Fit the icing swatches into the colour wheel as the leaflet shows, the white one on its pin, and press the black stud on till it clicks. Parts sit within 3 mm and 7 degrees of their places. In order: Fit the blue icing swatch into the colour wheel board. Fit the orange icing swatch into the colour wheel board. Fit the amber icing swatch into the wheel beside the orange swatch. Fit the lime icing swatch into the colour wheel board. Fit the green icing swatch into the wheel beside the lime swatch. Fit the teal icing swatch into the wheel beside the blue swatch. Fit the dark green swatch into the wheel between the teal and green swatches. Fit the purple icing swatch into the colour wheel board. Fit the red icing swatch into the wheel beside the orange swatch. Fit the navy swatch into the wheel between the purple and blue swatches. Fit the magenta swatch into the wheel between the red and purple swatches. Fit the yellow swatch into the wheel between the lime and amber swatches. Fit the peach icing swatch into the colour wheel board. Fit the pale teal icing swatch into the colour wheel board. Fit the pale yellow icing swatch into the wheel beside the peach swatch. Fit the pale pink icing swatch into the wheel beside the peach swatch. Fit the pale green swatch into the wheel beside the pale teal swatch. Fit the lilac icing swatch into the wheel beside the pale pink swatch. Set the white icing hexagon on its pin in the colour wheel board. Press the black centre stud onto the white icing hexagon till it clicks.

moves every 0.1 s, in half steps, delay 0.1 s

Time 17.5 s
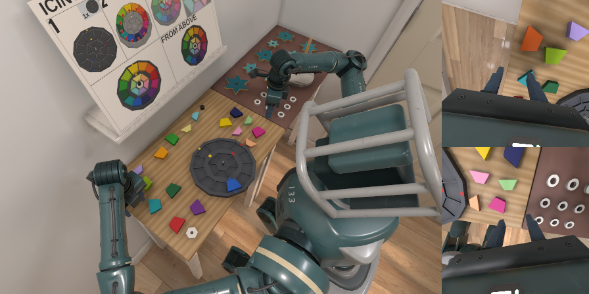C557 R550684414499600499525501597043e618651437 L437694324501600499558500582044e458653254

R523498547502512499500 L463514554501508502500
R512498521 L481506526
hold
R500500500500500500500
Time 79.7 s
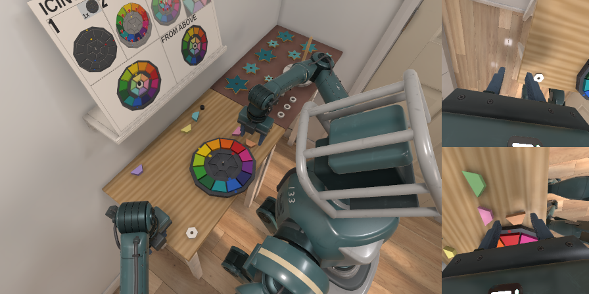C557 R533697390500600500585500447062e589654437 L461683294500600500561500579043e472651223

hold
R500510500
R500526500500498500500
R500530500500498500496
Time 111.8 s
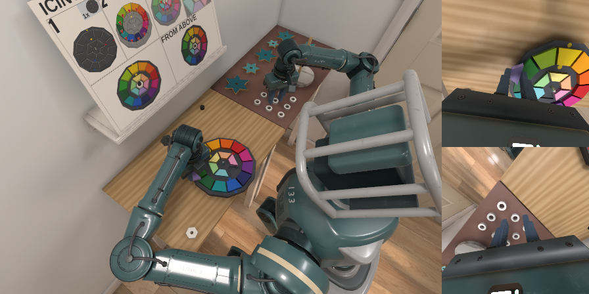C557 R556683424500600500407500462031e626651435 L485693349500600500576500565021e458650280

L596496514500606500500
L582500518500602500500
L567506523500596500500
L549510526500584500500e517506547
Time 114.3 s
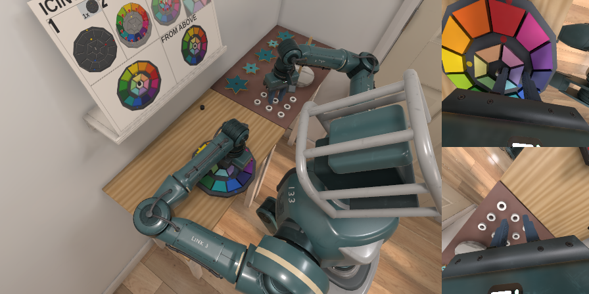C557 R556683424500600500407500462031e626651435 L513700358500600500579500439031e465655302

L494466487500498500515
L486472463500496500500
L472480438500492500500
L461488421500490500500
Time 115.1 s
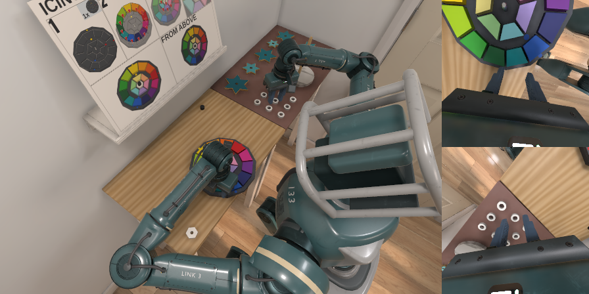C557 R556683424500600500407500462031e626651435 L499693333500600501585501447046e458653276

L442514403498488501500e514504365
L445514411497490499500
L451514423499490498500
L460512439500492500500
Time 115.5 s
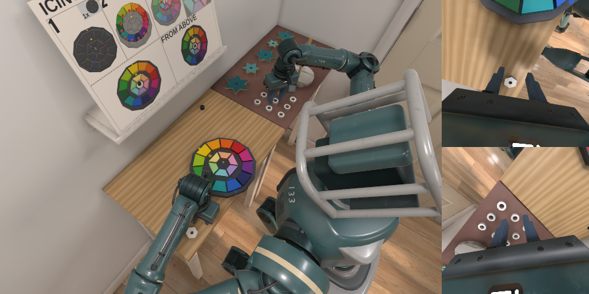C557 R556683424500600500407500462031e626651435 L487696313500600500589500455046e460655247

L473508459498494501500
hold
L497500497
L500500500
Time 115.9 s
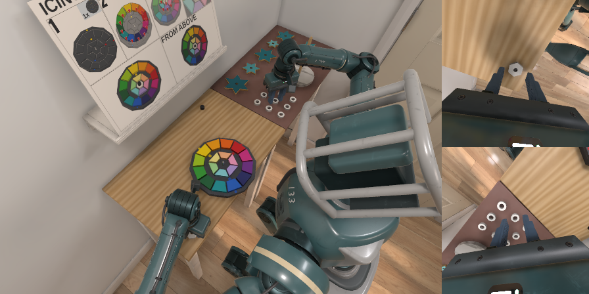C557 R556683424500600500407500462031e626651435 L483697306500600500591500458046e465656234

hold
L500510500
L499528498
L499532498
L500524500
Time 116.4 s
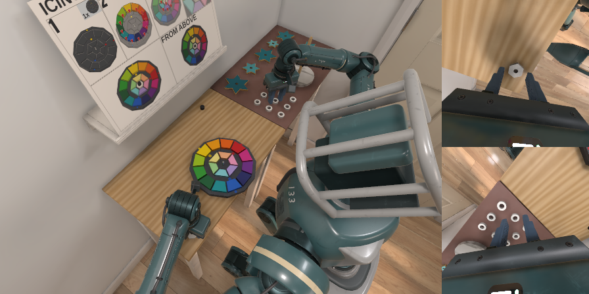C557 R556683424500600500407500462031e626651435 L482700306500600500591500458046e465657234

L500514500500500500496
hold
L500502500501500502480
L500500500
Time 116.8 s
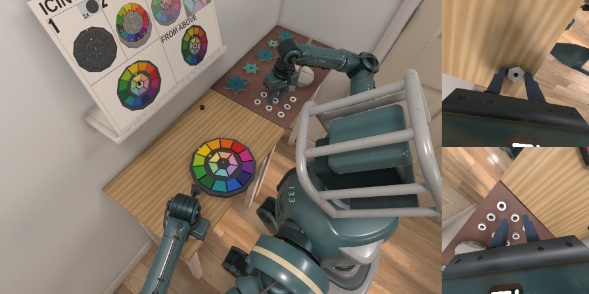C557 R556683424500600500407500462031e626651435 L482704306500600500591500458042e466658233

L500498500500500500500
hold
hold
hold
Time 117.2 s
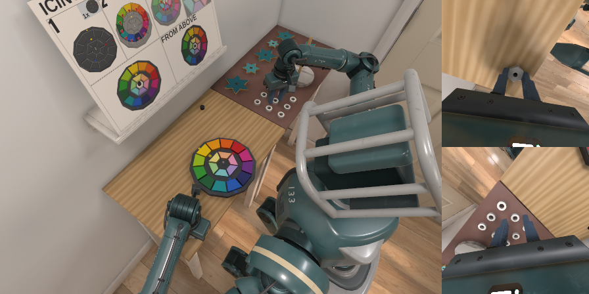C557 R556683424500600500407500462031e626651435 L482703306500600500591500458029e466658233

L500488500500500500496
L502476504
L510472526500502500500
L519472553500506500500
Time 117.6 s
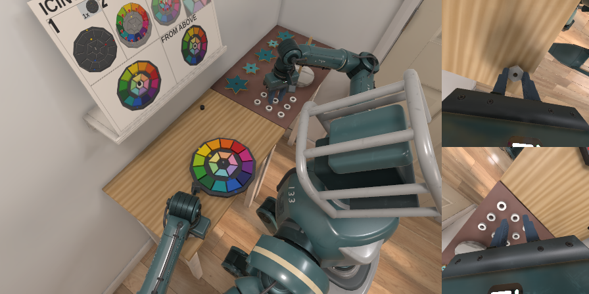C557 R556683424500600500407500462031e626651435 L483700306500600500591500458029e465657234

L529470579500508500500e462486602
L534470597500510500500e465484623
L540474609500510500500e478486639
L545478616502512499500e492476639
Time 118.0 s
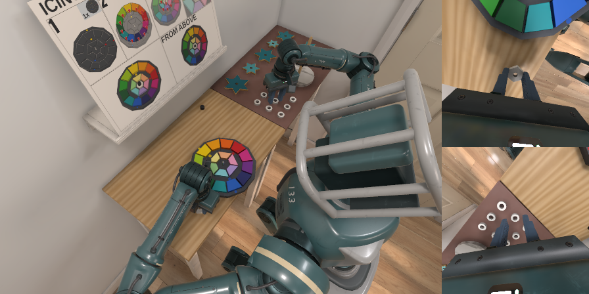C557 R556683424500600500407500462031e626651435 L489694325500600500588500452028e458655255

L546482618502512499500e505460631
L545486616502512499500e517464623
L544494605502512499500e525480611
L540504590502512499500
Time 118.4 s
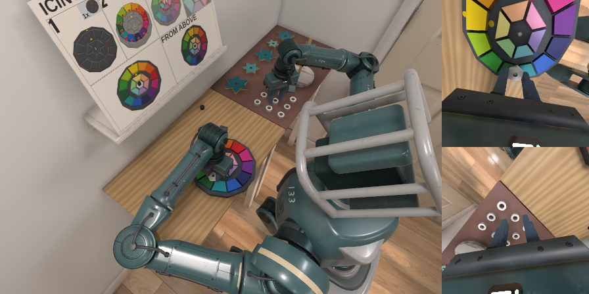C557 R556683424500600500407500462031e626651435 L499690350500600499583500445028e459648285

L533512569502510499500
L526518548502508499500
L513514525
hold
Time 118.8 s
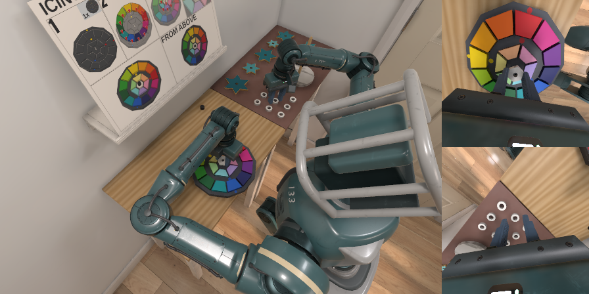C557 R556683424500600500407500462031e626651435 L506693363500600500579500439028e465648301

L500500500
hold
hold
L499502498
L498506496
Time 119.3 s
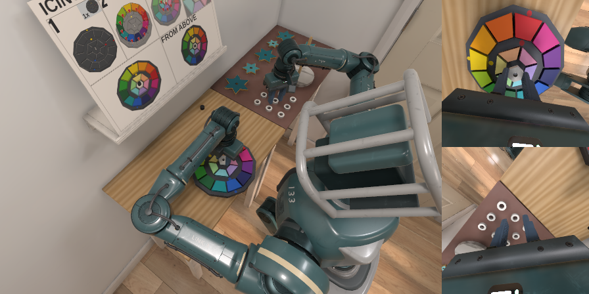C557 R556683424500600500407500462031e626651435 L506693364500600500579500439028e465649302

L499512498
L500514500
L500518500
L500520500
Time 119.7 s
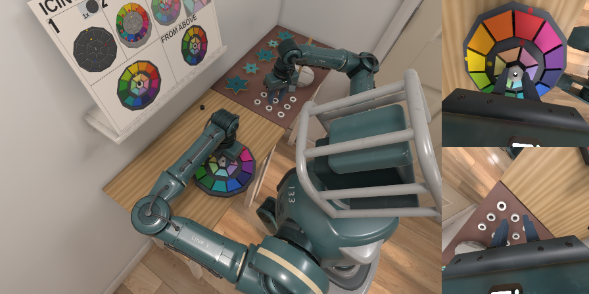C557 R556683424500600500407500462031e626651435 L506696363500600500579500439028e465650301

L500514500
hold
hold
hold
R488504503500474500500 L500500500500500500512
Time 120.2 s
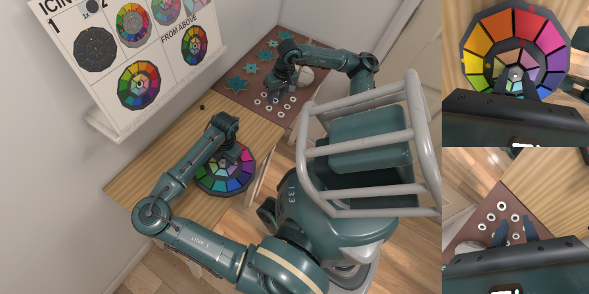C557 R556683424500600500407500462031e626651435 L506698363500600500579500439028e464651301

R476510504501444502500 L500498500
R463516505501422502500 L500488500
R455518507503406501500 L498478496
R446522506503398501500e454500509 L483476477
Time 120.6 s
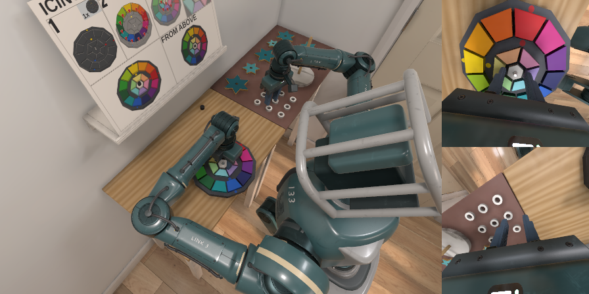C557 R551685425499600500427500432031e622652436 L506697363500600500579500439040e464651301

R438524508503394503500 L466476454
R430524509505392502500 L453476429
R425524509507390501500 L443478411e473492398
R421524509508392503500 L436480399e479494383
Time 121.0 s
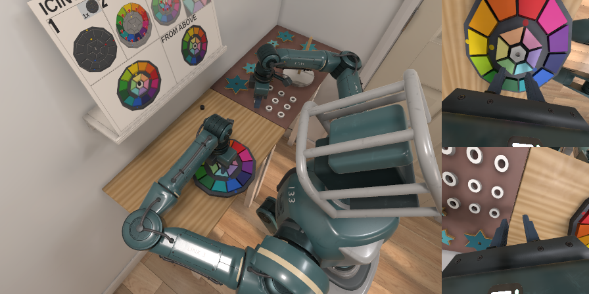C557 R538691427498600501498501400031e610653438 L500692354500600500579500439040e461649291

R419524510508392503500 L430480391e487498368
R415524511507392501500 L427482386498500501500e499504358
R414518509509392500500 L427484384e514504363
R416516509512392501500 L427488386e526508362
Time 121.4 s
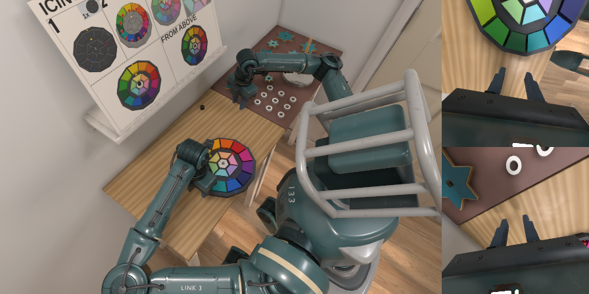C557 R520696429496600503571505430031e595654438 L485687331500600501579500439040e458649262

R416512509512390501500 L428488387
R420506507511392500500 L433488394
R424502505512392497500 L440492404
R431500507512396497500 L452494421
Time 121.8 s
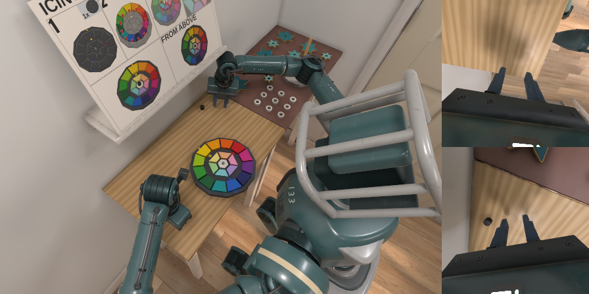C557 R502699431493600505600507504031e580655435 L470684307501600501579500439040e465651235

R439498505512402497500 L463496440
R452496506510416498500 L479496468
R465496505508434499500
R479498503504462500500
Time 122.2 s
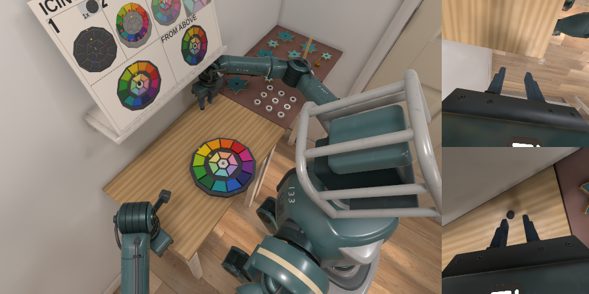C557 R489698433491599506572502570031e567653430 L461683293501600500579500439040e472652223

R494500501503486501500
L500500500501500502500
R500500500
hold
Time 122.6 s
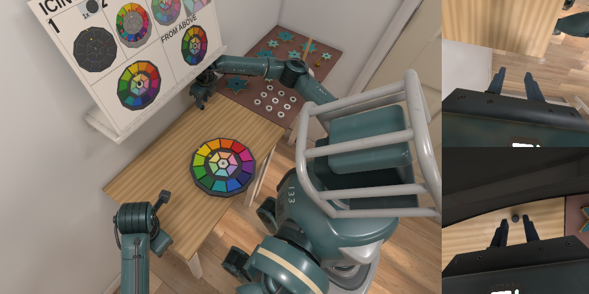C557 R486698433490599507558500581031e566653429 L461683293500600500579500439040e472652223

R500502500
R500514500
R499526498
R499526498
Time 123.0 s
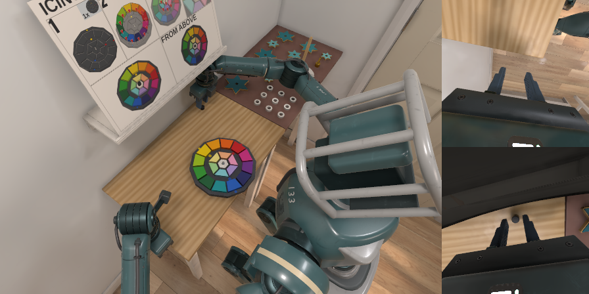C557 R486699433490599507558500581031e566654429 L461683293500600500579500439040e472652223

R500518500500500500497
R500510500
R502504499500500500485
hold
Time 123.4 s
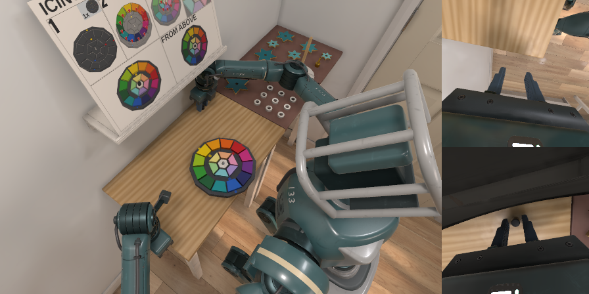C557 R486704433490599507558500581028e566656429 L461683293500600500579500439040e472652223

R500498500
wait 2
R500500500500500500494
hold
R500498500
R500490500
